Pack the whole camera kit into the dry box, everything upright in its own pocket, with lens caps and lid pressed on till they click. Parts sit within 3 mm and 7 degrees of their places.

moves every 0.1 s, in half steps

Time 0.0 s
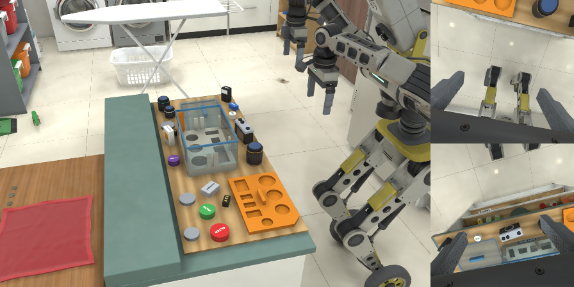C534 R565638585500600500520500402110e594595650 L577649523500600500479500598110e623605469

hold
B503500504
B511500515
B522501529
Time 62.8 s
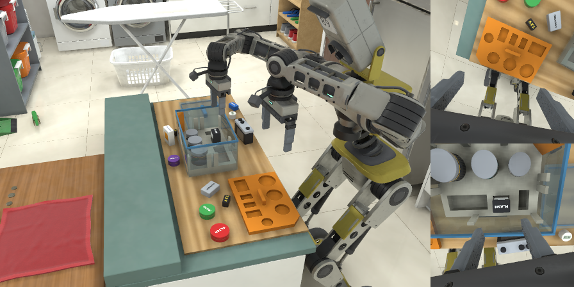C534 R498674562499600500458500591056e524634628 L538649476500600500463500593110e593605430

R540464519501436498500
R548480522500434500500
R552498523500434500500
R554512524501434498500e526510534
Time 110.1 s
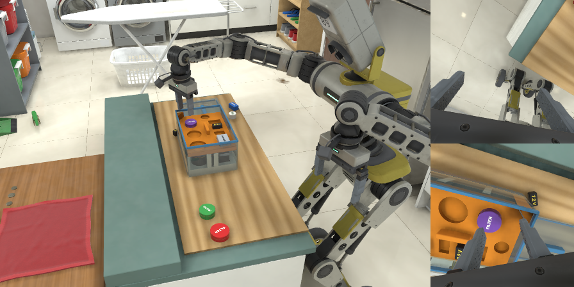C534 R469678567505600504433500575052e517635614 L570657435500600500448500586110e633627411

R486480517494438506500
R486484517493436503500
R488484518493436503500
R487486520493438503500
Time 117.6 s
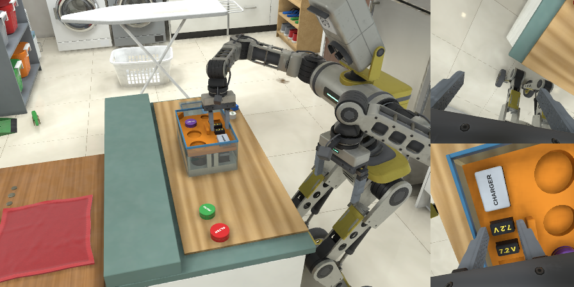C534 R500684548503599488403500478043e520638623 L570657435500600500448500586110e633627411

R500444500
R501458498
R500480500
hold
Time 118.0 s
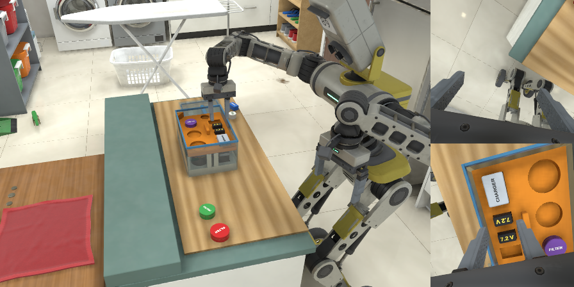C534 R500675548503599488403500478043e520635622 L570657434500600500448500586110e633627411

hold
hold
B500500496
B500500486
B500500471
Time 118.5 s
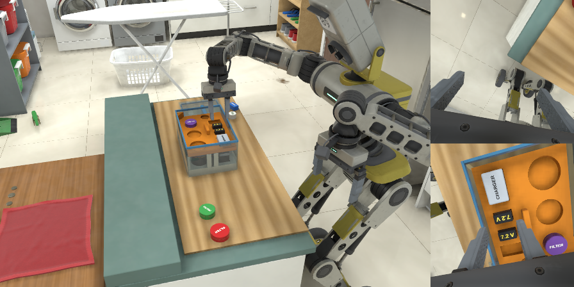C534 R500675550503599488402500479043e522635623 L568657435500600500450500586110e631627411

B500500456
R501500503 L497500501 B500500444
B500500436
L499500502 B500500431
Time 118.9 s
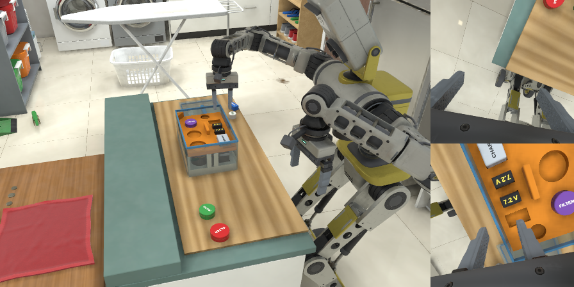C534 R503675569501599488400500495043e537635638 L552657445500600500464500593110e610627410

B500500430
B500500433
B500500438
B500500447
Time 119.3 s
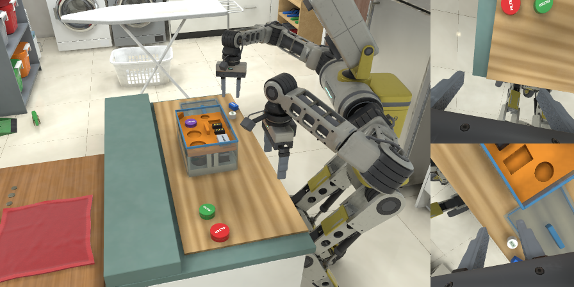C534 R511675590499599488401500514043e559635652 L536657458500600500482500598110e583627415

B500500459
L501500498 B500500474
R499500497 B500500489
L502500497
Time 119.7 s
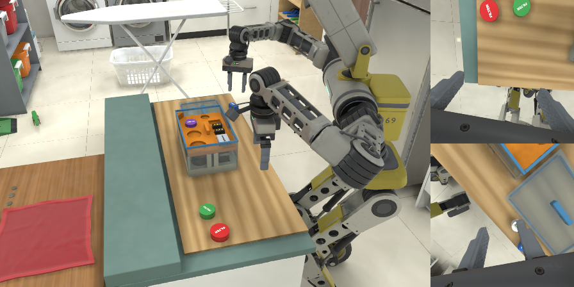C534 R517675601497599488403500525043e569635657 L527657468500600500493500600110e573627418

hold
hold
hold
R499516519500492500500
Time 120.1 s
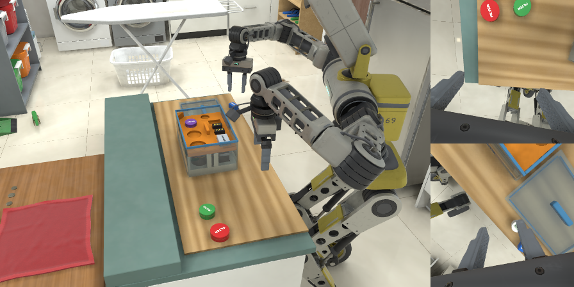C534 R517675601497599488403500525043e569635657 L528657467500600500493500600110e573627418

R498534542503480499500
R499548562506462499500
R500556572509444501500
R500560577509436501500
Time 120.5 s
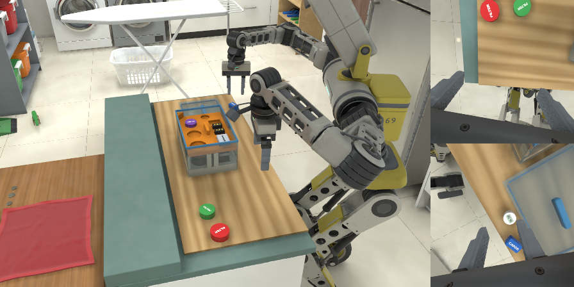C534 R517683611500600491400500503043e574640661 L528657467500600500493500600110e573627418

R498560578509436501500
R497560577511436502500
R497556573509440504500
R497546558505458503500
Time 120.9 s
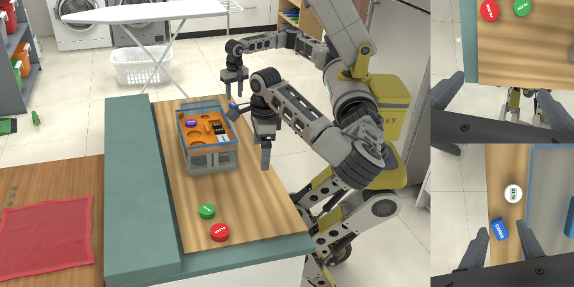C534 R516698630501600499413500451043e580645664 L528657467500600500493500600110e573627418

R498532542503478502500
R500516522
R500506507500498500500
hold
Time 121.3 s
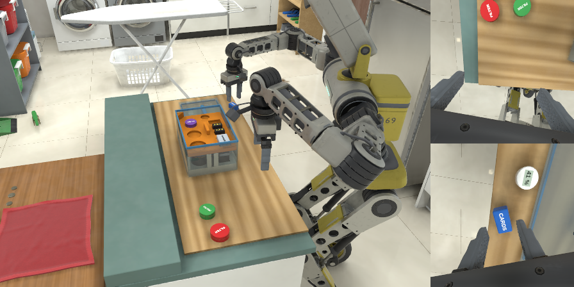C534 R516703636500600500418500443043e582646665 L528657467500600500493500600110e573627418

hold
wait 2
R499498497
hold
hold
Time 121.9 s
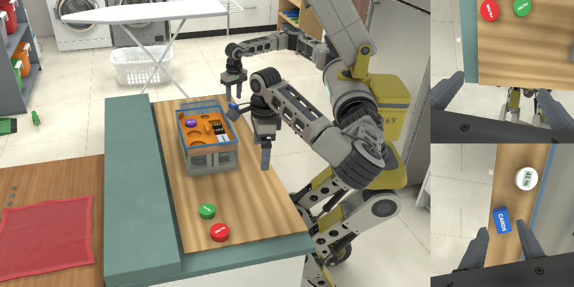C534 R516703635500600500418500443043e582646665 L528657467500600500493500600110e573627418

hold
R500520500
R500540500
R499542502e497502501
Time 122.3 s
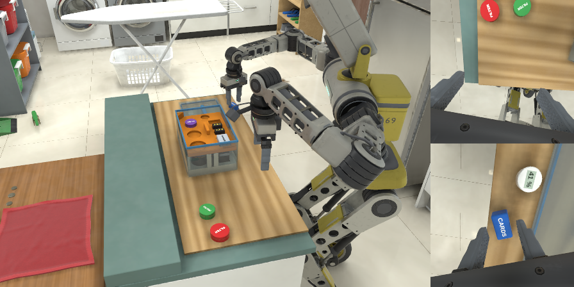C534 R516707635500600500418500443043e581647665 L528657467500600500493500600110e573627418

R499532502502500501469e498500499
R500516500
hold
hold
R501504498
